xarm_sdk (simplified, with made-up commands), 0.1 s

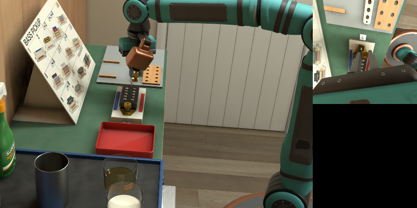R 598 -150 86, 0 0 -100, -91 -41 0, 21. Camera 448 1371 858, 4 -86 -50, -99 -9 7
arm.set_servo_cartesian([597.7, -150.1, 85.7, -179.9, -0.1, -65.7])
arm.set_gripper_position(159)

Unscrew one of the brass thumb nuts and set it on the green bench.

arm.set_servo_cartesian([572.7, -151.4, 83.6, -180.0, -0.1, -94.2])
arm.set_gripper_position(82)
